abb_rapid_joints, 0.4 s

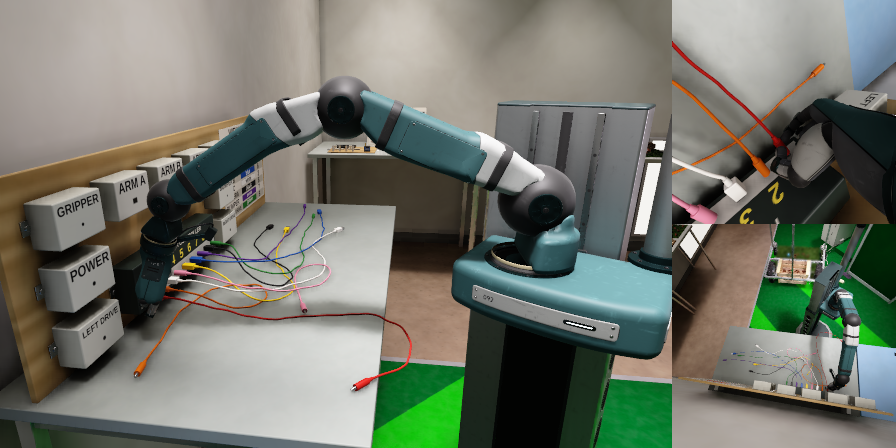R joints 59 59 64 36 -103, 394 -621 61, -28 -66 -69, 69 36 -63, 2, tips 17 34 107, 19 56 108, 7 45 62. Torso joints 635. Base. Camera 814 201 491, -74 -60 -31, -63 78 -1
MoveAbsJ [58.7,58.5,64.4,35.9,-103.4], vmax, fine, tool0;
g_MoveTo 1.7;
Set_thumb [16.9,33.8,107.0];
Set_index [19.4,55.6,108.5];
Set_middle [6.7,45.5,62.4];
Set_torso [634.9];
Set_base [0.0,0.0,0.0];

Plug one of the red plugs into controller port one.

MoveAbsJ [58.7,65.1,50.3,48.9,-100.2], vmax, fine, tool0;
g_MoveTo 0.0;
Set_thumb [19.0,52.3,95.3];
Set_index [22.1,38.4,95.5];
Set_middle [6.7,45.0,62.8];
Set_base [0.1,0.0,0.0];
